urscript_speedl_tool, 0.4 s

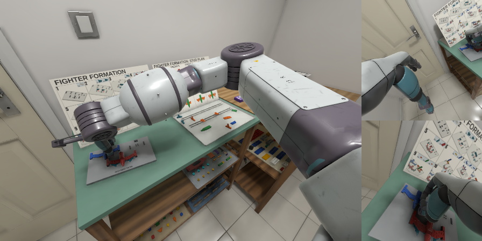R -288 432 381, 0 100 0, -43 0 90, 0, tips 24 50 133, 28 65 135, 9 55 80. L -489 206 24, 0 100 0, 55 0 -83, 119, tips 22 14 152, 30 -130 154, 6 -130 154. Base. Head -34 36. Camera 449, 0 58 81, 100 0 0

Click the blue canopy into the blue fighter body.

speedl(in_tool([-0.035, -0.003, -0.088, 0.00, 0.00, 0.00]), a=5) # right
rq_move(255) # right
set_thumb([-0.003, -0.014, 0.005]) # right
set_index([-0.003, 0.017, 0.003]) # right
set_middle([0.000, -0.002, 0.021]) # right
speedl(in_tool([0.000, 0.000, 0.000, 0.00, 0.00, 0.00]), a=5) # left
rq_move(0) # left
set_thumb([0.000, 0.000, 0.000]) # left
set_index([0.000, 0.000, 0.000]) # left
set_middle([0.000, 0.000, 0.000]) # left
set_base([0.000, 0.000, 0.000])
set_head([0.00, 0.00])
